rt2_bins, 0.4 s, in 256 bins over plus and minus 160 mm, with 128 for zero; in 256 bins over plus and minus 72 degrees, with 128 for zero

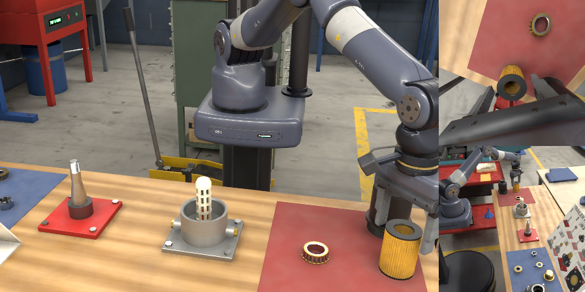R 570 362 79, 0 0 -100, -75 -67 0, 82. Base. Camera 1257 191 540, -89 -18 -43, -20 98 0

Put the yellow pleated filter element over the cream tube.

0 127 128 119 128 128 128 65 128 128 128
